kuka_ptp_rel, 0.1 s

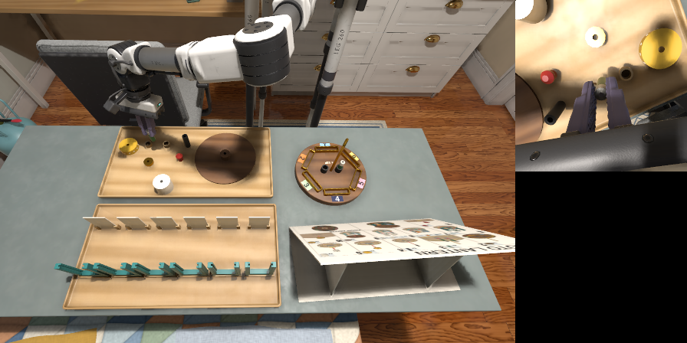R joints -4 102 105 112 96 75 -108, 587 -352 899, 21 -1 -98, -2 -100 1, 13. Torso joints 678. Base. Camera 995 74 1509, -50 -10 -86, -24 97 2

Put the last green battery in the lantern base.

PTP_REL {A1 -3.53, A2 0.96, A3 -0.06, A4 2.41, A5 -0.41, A6 0.54, A7 -3.36}
GRIP(0.0)
